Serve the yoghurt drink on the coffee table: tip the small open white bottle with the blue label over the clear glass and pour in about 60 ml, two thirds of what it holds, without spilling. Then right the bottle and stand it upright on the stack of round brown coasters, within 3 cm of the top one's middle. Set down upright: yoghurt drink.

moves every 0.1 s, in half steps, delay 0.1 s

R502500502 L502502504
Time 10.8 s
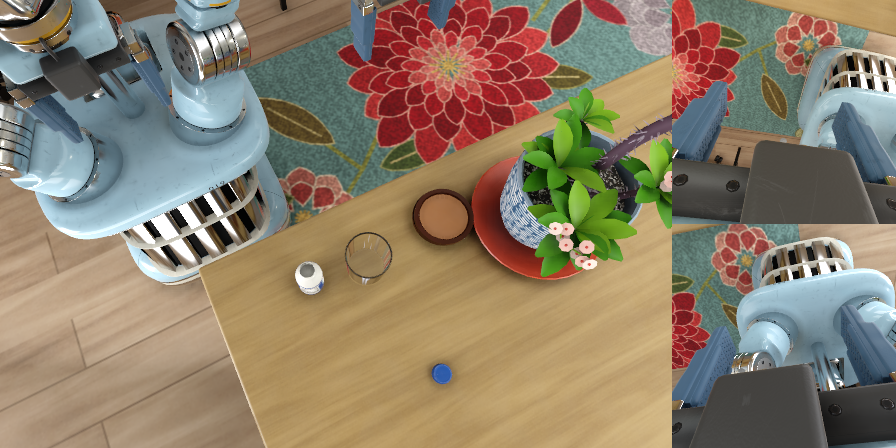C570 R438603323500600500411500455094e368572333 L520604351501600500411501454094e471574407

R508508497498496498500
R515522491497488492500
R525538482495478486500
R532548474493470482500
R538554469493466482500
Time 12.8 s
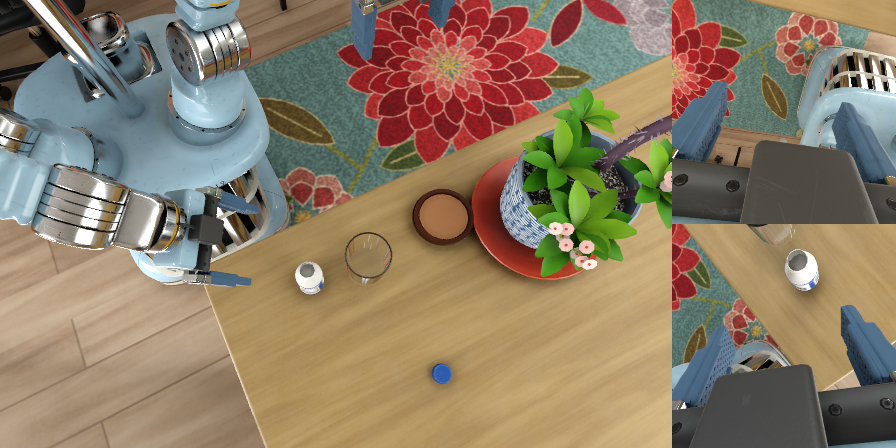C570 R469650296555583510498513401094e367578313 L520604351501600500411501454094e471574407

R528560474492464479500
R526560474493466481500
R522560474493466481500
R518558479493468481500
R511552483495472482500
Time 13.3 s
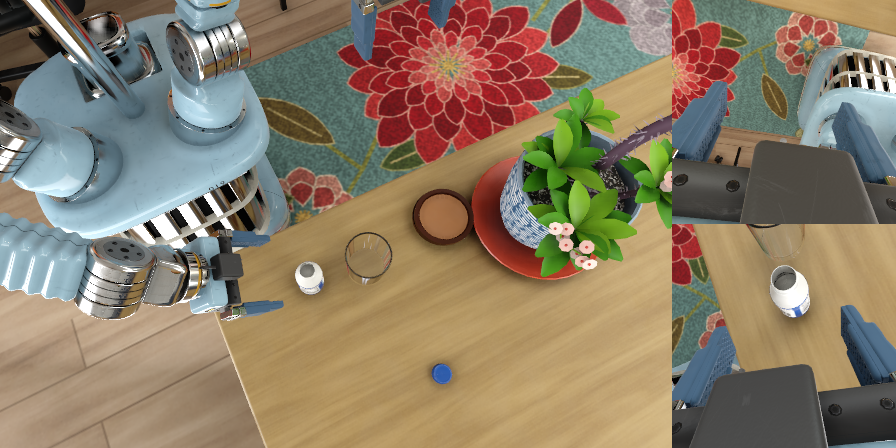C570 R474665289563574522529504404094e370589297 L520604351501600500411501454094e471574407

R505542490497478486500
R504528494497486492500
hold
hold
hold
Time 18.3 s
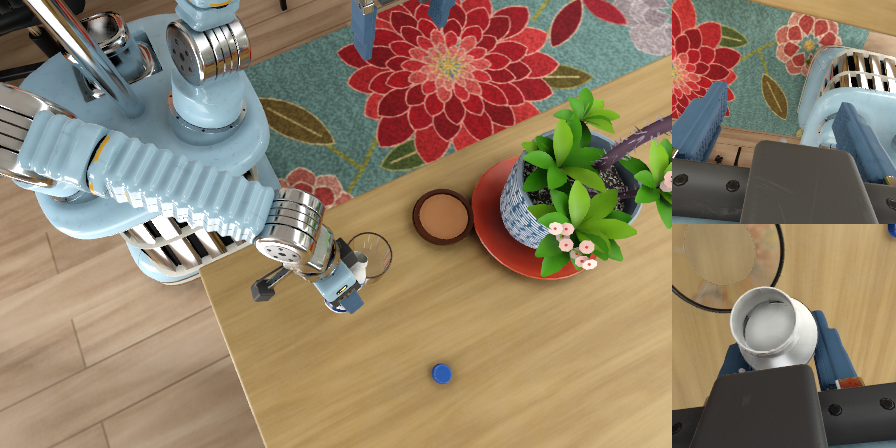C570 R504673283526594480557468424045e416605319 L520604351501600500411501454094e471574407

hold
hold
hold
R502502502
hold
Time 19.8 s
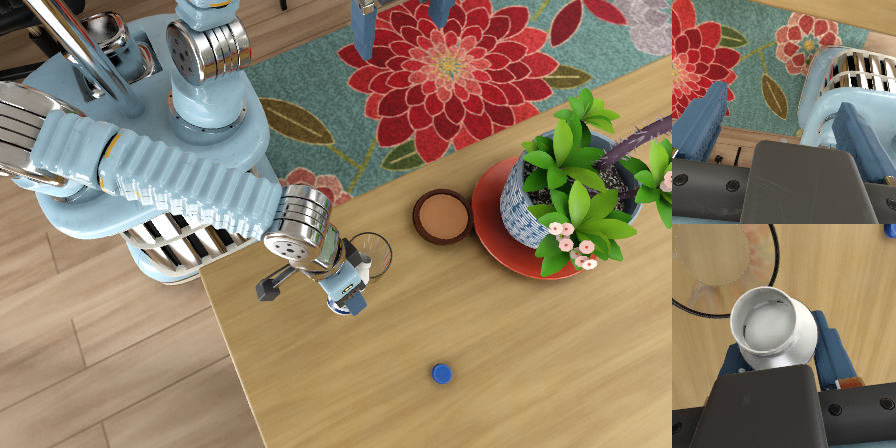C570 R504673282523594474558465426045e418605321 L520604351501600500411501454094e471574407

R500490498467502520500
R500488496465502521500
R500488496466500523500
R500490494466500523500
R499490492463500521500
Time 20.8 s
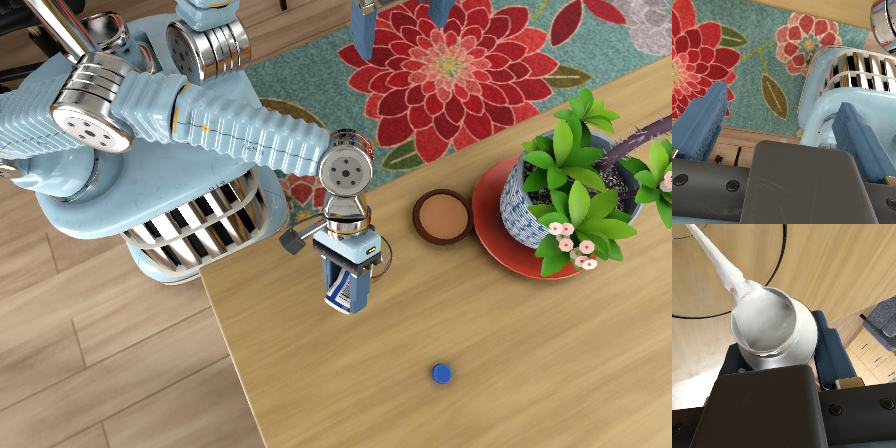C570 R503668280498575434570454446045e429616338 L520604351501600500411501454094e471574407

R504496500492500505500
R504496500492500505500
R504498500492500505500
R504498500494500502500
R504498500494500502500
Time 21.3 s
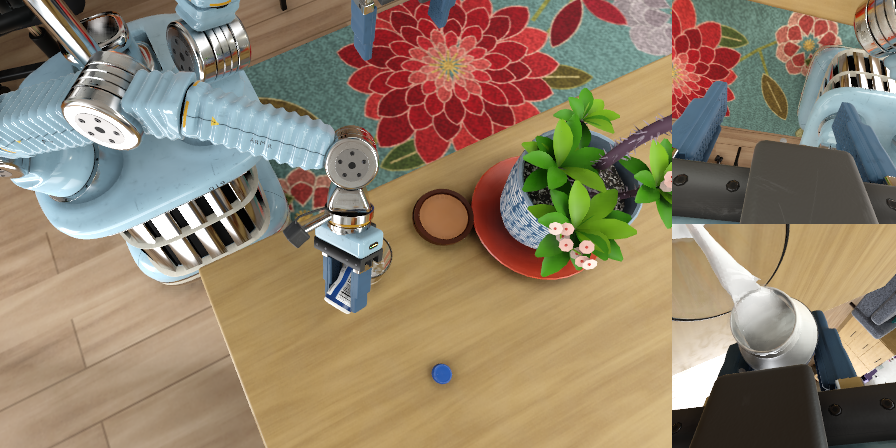C570 R503667280495571430572453448045e430618340 L520604351501600500411501454094e471574407

R504496500494500504500
R504498500494500504500
R504498500494500504500
R504498502494500502500
R504498502494500502500
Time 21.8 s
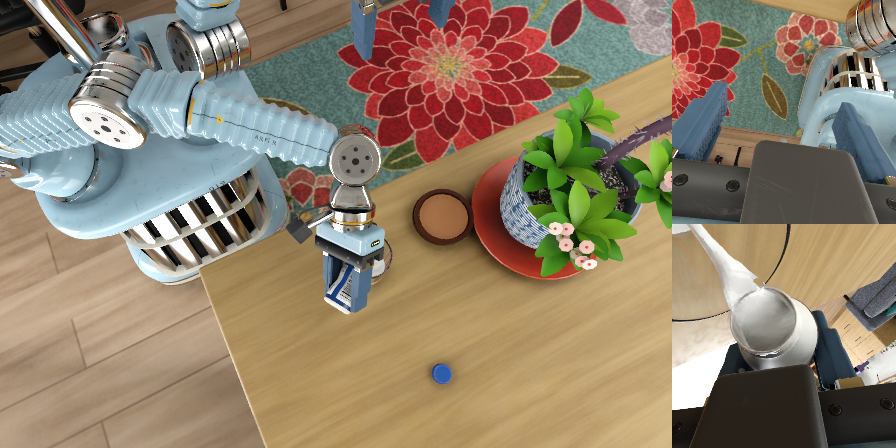C570 R502667280493568427573453450045e431619341 L520604351501600500411501454094e471574407

R504496500494500502500
R504498500494500504500
R506498502494500504500
R506498502494500502500
R506498502494500502500
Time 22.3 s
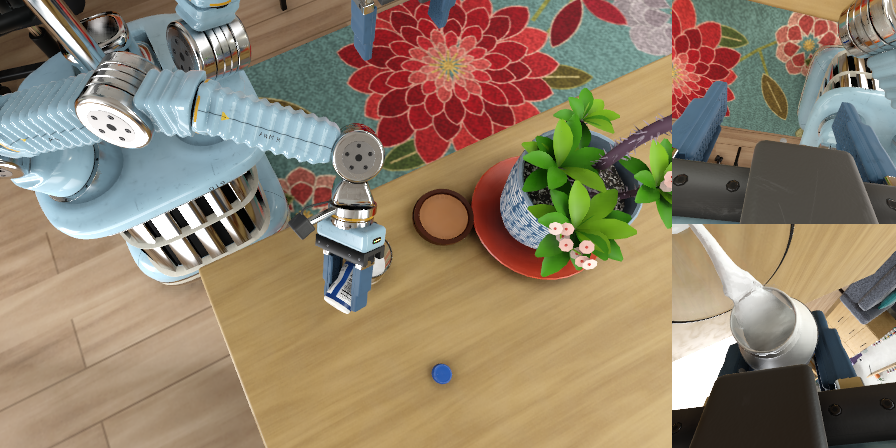C570 R503666280492564424575453453045e432621342 L520604351501600500411501454094e471574407

R504498500
R504498500496500502500
R504498500496500502500
hold
R506498502496502502500
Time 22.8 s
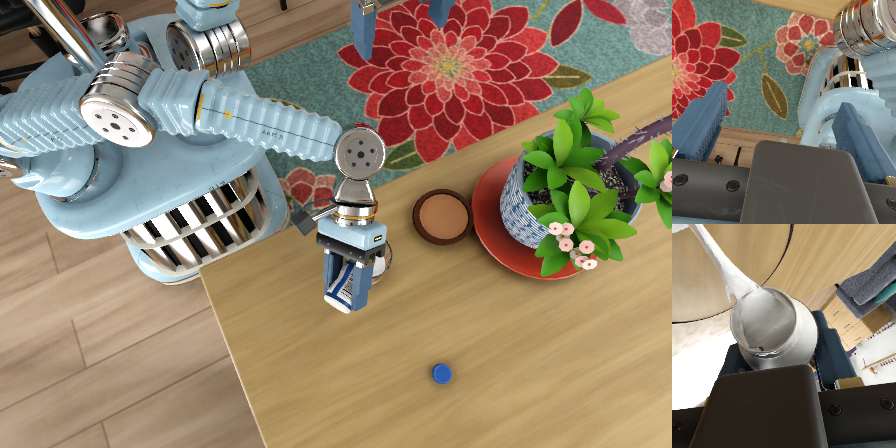C570 R502666280491561422575453454045e433622343 L520604351501600500411501454094e471574407

hold
R506504502508500495500
R504510500519500489500
R504514502529500482500
R504516506533500480500
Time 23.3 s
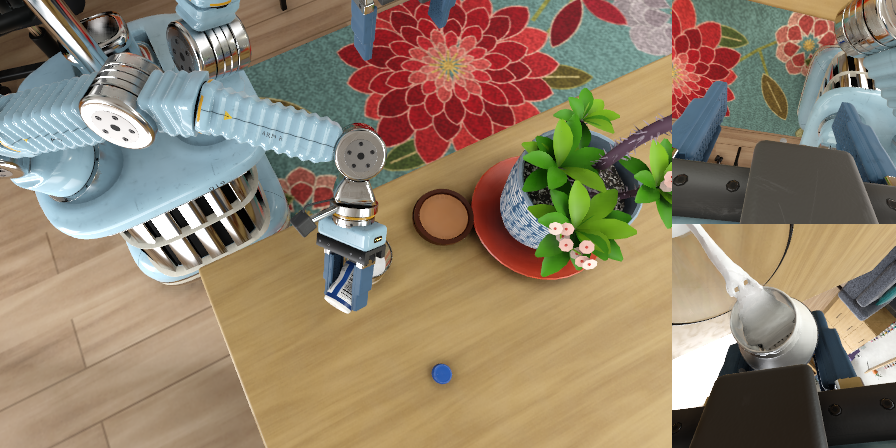C570 R503667280493567426573453451044e431619340 L520604351501600500411501454094e471574407

R506514506533500480500
R506510506529500484500
R506506504517500491500
R504502502508500495500
R504500502
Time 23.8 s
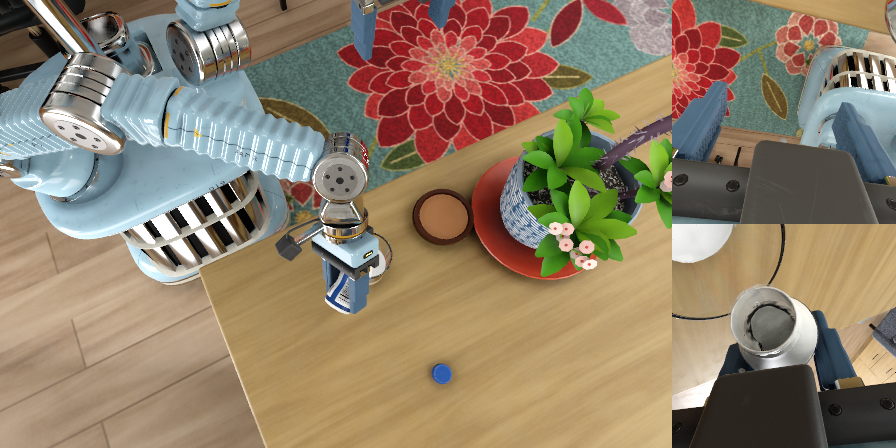C570 R503669281503581442567455441044e427612335 L520604351501600500411501454094e471574407

hold
hold
hold
hold
hold
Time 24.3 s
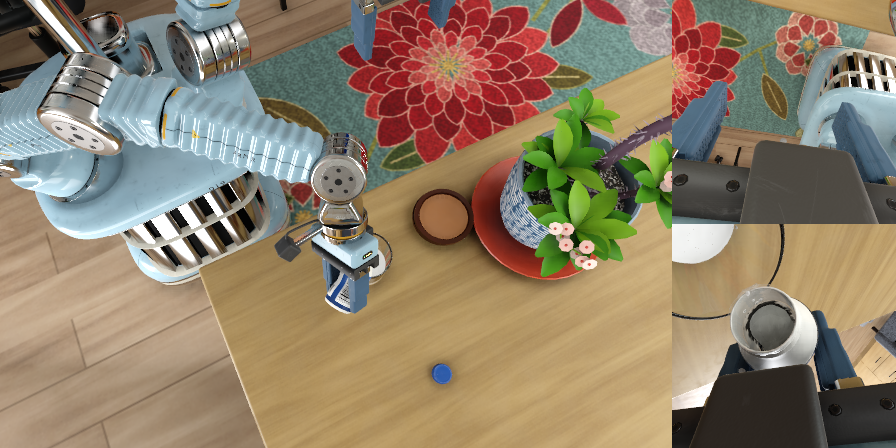C570 R503669281503582442567455440044e427612335 L520604351501600500411501454094e471574407

hold
hold
hold
R504504502510500495500
R506508506519500489500
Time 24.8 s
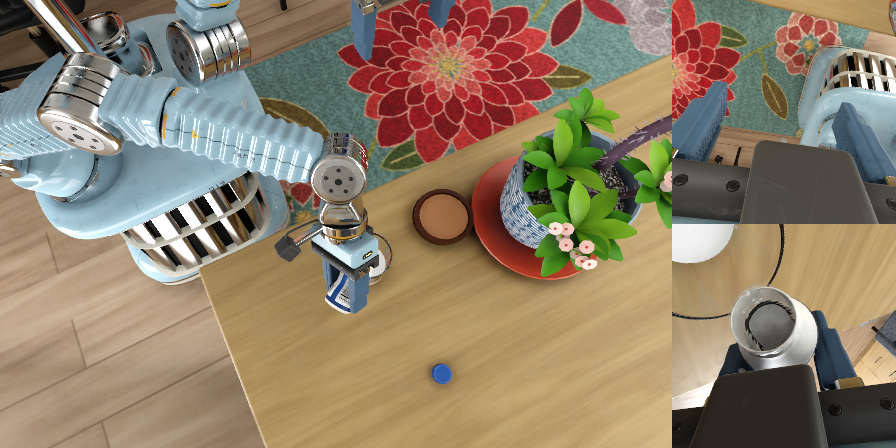C570 R503669281503582443567456440044e427612334 L520604351501600500411501454094e471574407

R506510506527500482500
R507506508531500480500
R506484506533504480500
R507462508531508480500
R518446527529512480500
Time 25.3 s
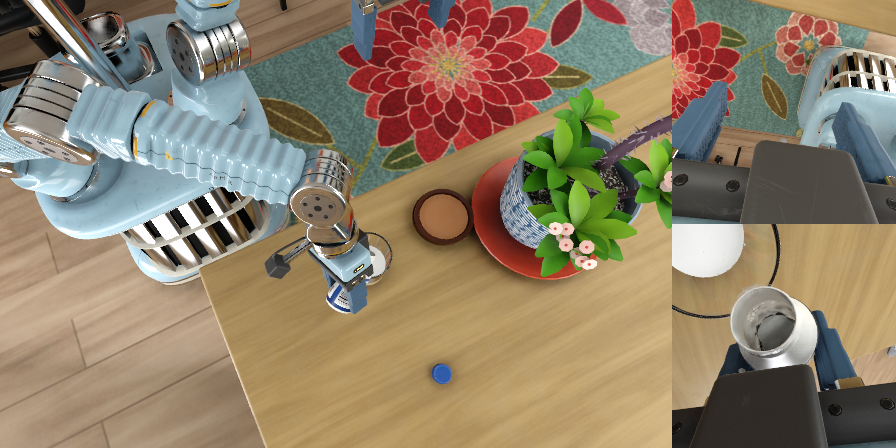C570 R504669282516592463559461429044e420606326 L520604351500600500411501454094e471574407

R532442550529516480500
R545452571529518480500
R556470578527520480500
R566486581526520478500
R574496579524518476500
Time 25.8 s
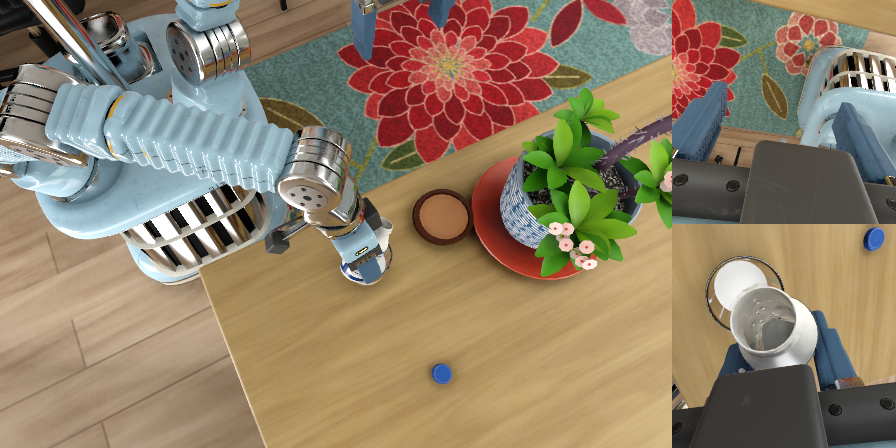C570 R513658296528594482541471414044e422608327 L520604351501600500411501454094e471574407

R578504574524518474500
R583512568524518474500
R587520562524518474500
R590526555522518472500
R592534549520520470500
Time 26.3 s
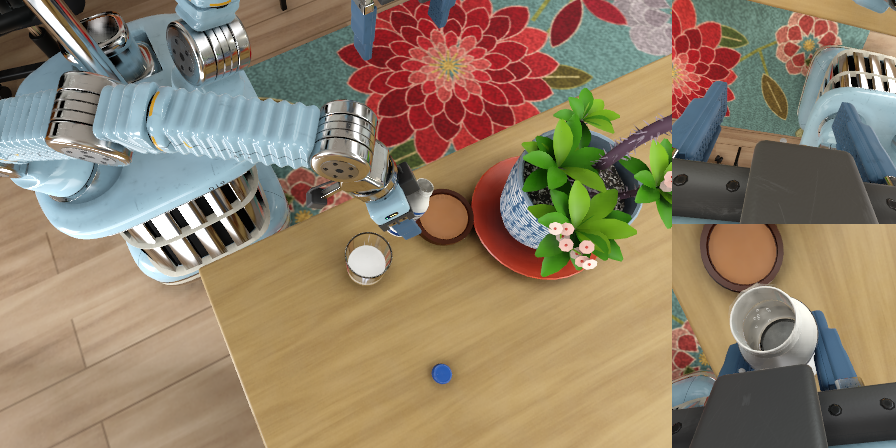C570 R531660313546589495522483404044e430619332 L520604351501600500411501454094e471574407

R591544543520520470500
R587554534518518471500
R580562524518518471500
R563564515514516473500
R547564509510514477500
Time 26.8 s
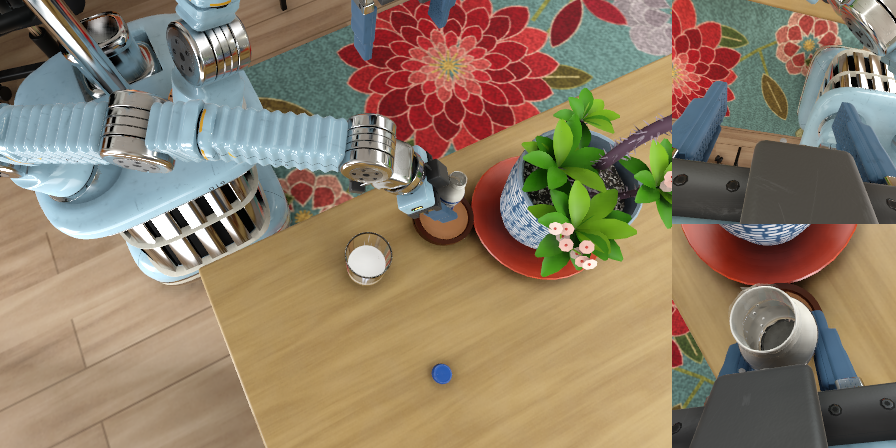C570 R550672323565576499503497400044e435632335 L520604351501600500411501454094e471574407

R528556502
R516546499
R510532497
R508522499500500500500
hold
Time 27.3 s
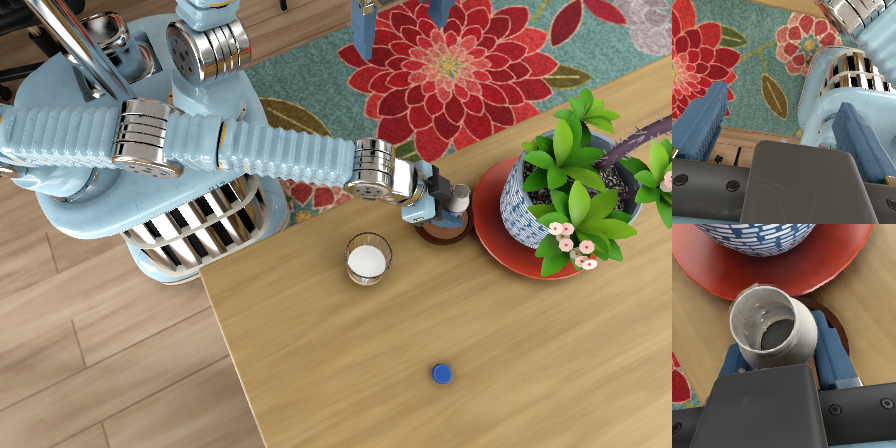C570 R554684323571571499498500400044e436635334 L520604351501600500411501454094e471574407

hold
hold
R506500500500500500521
hold
hold
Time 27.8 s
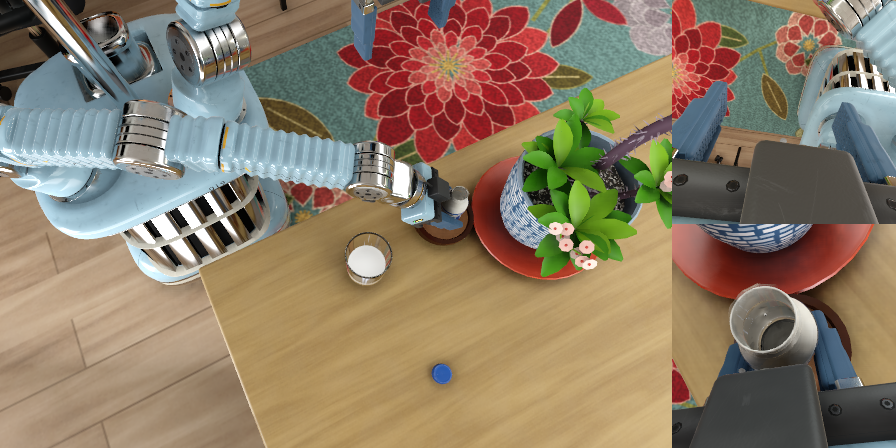C570 R554684323571571499498500400057e436634334 L520604351501600500411501454094e471574407

hold
R504500502500500500528
R490488501
R472468502
R452442502 L500502502
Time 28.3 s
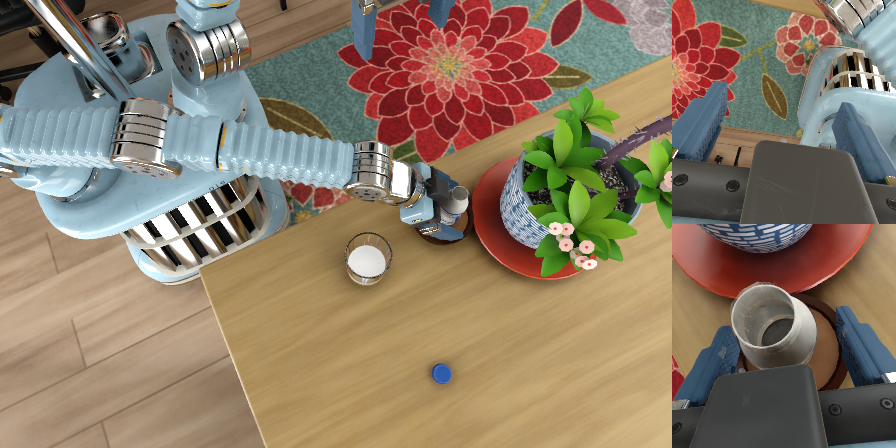C570 R552682323571570499498500400093e433627333 L520604351500600500411501454094e471574407

R440424502
R436414501
R438410501e425388496
R450422502e434412497
R462436503
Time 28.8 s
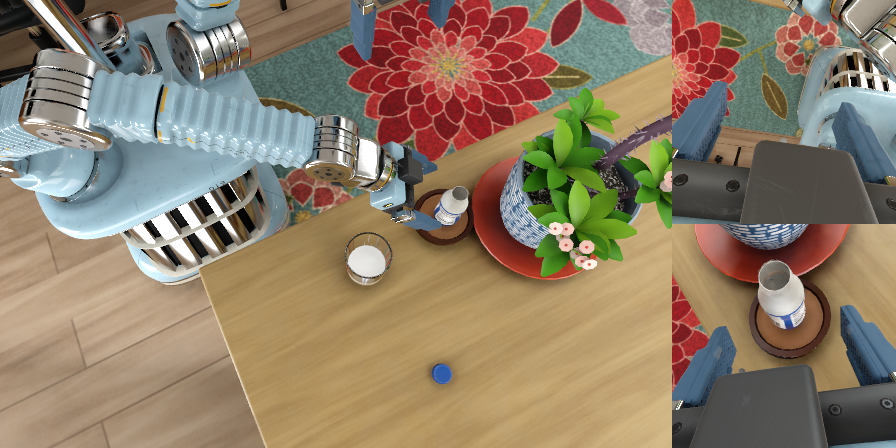C570 R537663324572570499498500400093e420603334 L520604351500600500411500454094e471574407

R480464501
hold
hold
R502502502500500502500
hold
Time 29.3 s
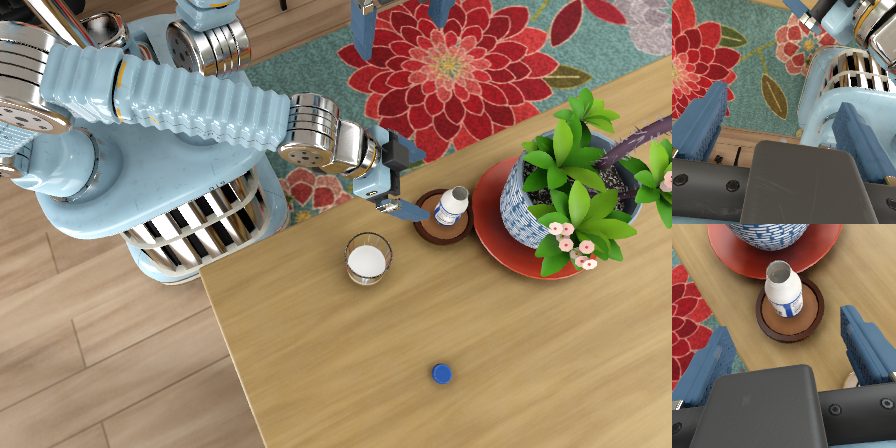C570 R533656324571570499498500400093e417599334 L520604351500600500411501454094e471574407

hold
hold
hold
hold
R504500500
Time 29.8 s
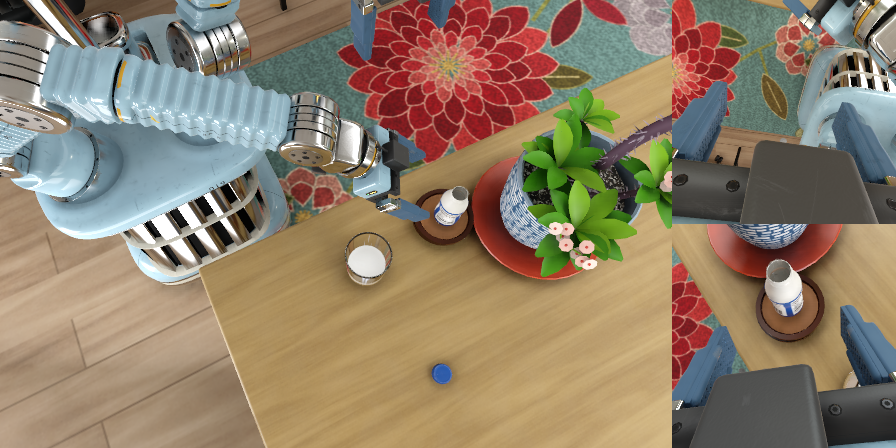C570 R533656324571571499498500400093e417599334 L520604351501600500411501454094e471574407

hold
hold
R504502502
hold
hold
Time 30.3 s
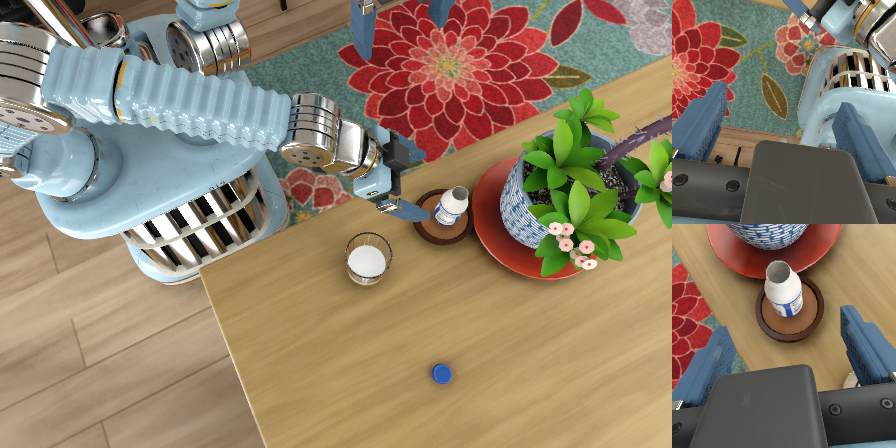C570 R534656323571571499498500400093e417599334 L520604351501600500411501454094e471574407

hold
hold
hold
hold
hold
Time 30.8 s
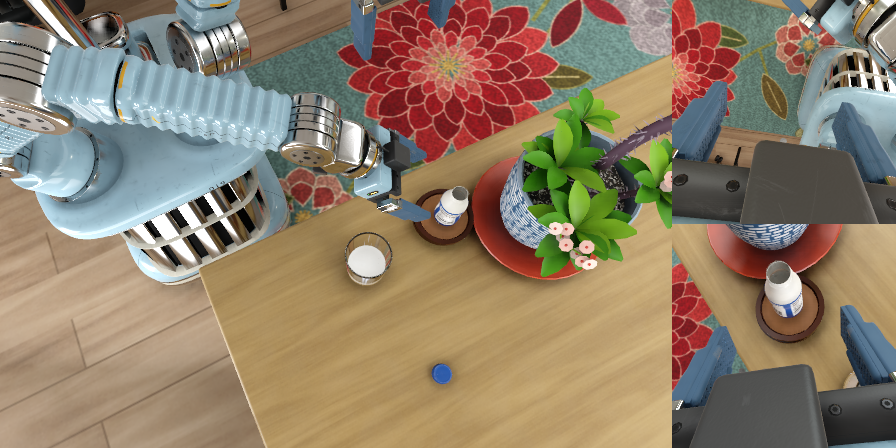C570 R534656324571571499498500400093e417599334 L520604351501600500411501454094e471574407

hold
hold
hold
hold
hold
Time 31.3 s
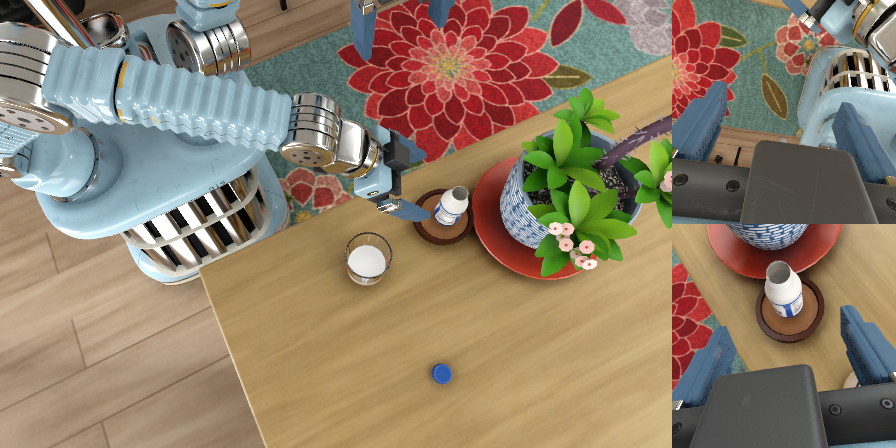C570 R534656324571571499498500400093e417599334 L520604351501600500411501454094e471574407

hold
hold
hold
hold
hold
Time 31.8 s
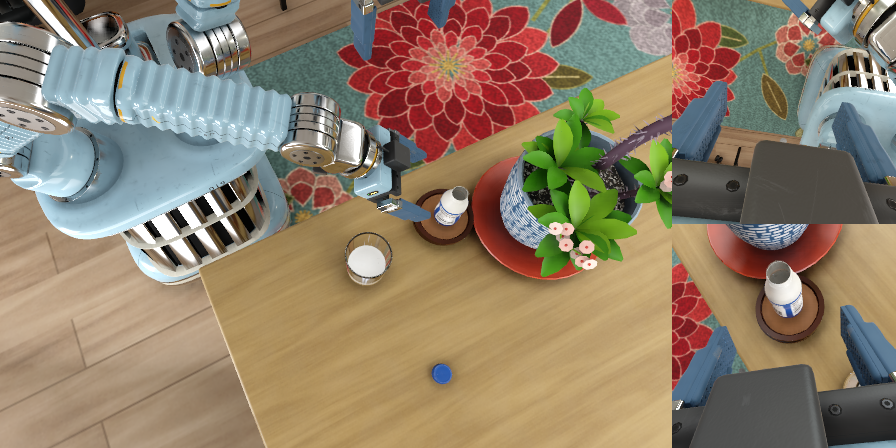C570 R534656324571571499498500400093e417599334 L520604351501600500411501454094e471574407

done
